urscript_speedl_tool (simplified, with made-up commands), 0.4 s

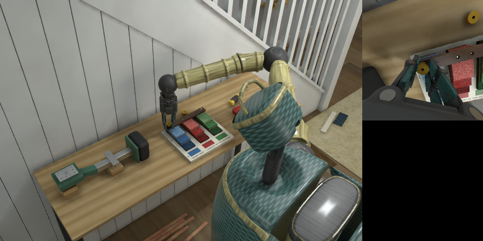R -53 1210 1302, 0 100 0, 100 0 8, 24. Camera 1289, 0 68 74, 100 -1 0

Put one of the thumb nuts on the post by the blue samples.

speedl(in_tool([0.000, 0.000, 0.000, 0.00, 0.01, 1.90]), a=5)
rq_move(255)
